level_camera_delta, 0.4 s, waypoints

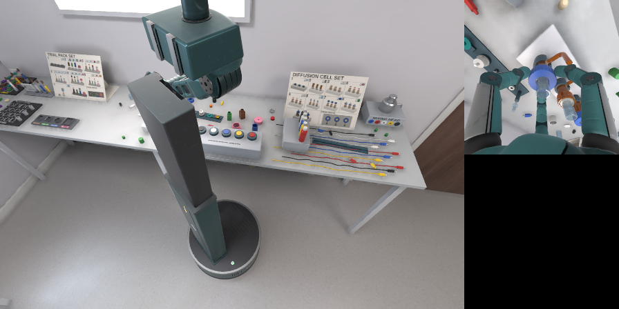R -359 861 997, 0 100 0, -99 0 -16, 47, tips 0 -30 152, 28 16 153, -28 16 152. Base. Camera 986, -3 79 62, 100 3 0

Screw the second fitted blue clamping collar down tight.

R499501499500444500504t500498500i502501500m499500500 B500500500
